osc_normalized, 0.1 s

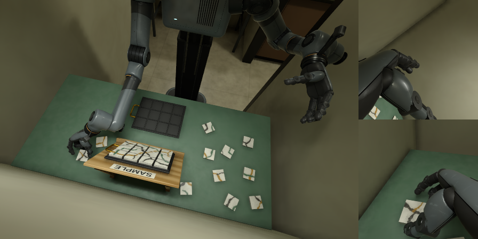R 705 -375 33, 59 5 -80, -2 -100 -7, 41, tips 17 7 123, 27 85 125, 6 43 73, -13 40 65. L 478 361 448, 73 -68 -2, -66 -71 24, 96, tips 17 13 122, 29 -106 123, 6 -107 125, -18 -107 121. Base. Camera 797 70 825, -42 -5 -91, -23 97 5

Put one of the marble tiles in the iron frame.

[-0.002, -0.005, 0.024, -0.001, 0.001, 0.018, 0.11, 0.000, 0.000, 0.000, 0.000, 0.000, 0.000, 0.000, 0.000, 0.000, 0.000, 0.000, 0.000, 0.000, 0.000, 0.000, 0.000, 0.000, 0.000, -1.00, 0.000, 0.000, 0.000, 0.000, 0.000, 0.000, 0.000, 0.000, 0.000, 0.000, 0.000, 0.000, 0.000, 0.000, 0.000]
